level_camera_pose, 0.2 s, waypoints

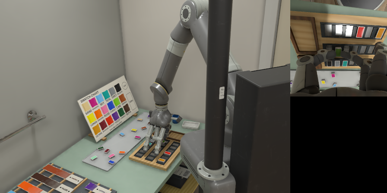R 35 801 1213, -3 100 -5, -50 -5 -86, 11, tips 0 -19 157, 30 112 167, 0 15 160, -30 111 167. Base. Camera 843, -3 41 91, 100 6 0
R509700553497600495450495414011t500500500i500500500m500500500r500500500 B500500500

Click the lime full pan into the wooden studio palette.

R509702553497600495450495414000t500508496m500487493r500500501
